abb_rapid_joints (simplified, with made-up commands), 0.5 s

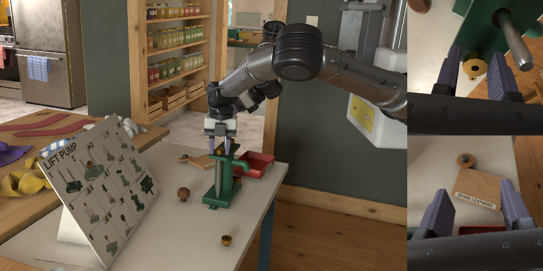R joints 112 40 -126 134 39 -86 -59, 494 -213 212, 75 -25 -62, -32 -95 0, 57. L joints 115 22 -129 98 112 -60 151, 533 110 179, 0 0 -100, -100 2 0, 35. Torso joints 303. Base. Camera 534 1226 617, 4 -94 -33, -100 -5 3
T_ROB_R: MoveAbsJ [112.1,40.4,-126.3,133.7,38.7,-86.0,-58.7], v10, fine, tool0;
T_ROB_R: g_MoveTo 57.3;
T_ROB_L: MoveAbsJ [115.0,21.6,-129.2,97.7,112.5,-59.9,150.8], v10, fine, tool0;
T_ROB_L: g_MoveTo 34.8;
Set_torso [303.5];
Set_base [0.0,0.0,0.0];

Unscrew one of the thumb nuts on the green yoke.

T_ROB_L: MoveAbsJ [111.6,23.8,-123.9,97.6,108.4,-64.1,109.4], v50, fine, tool0;
Set_base [0.2,-0.1,0.0];
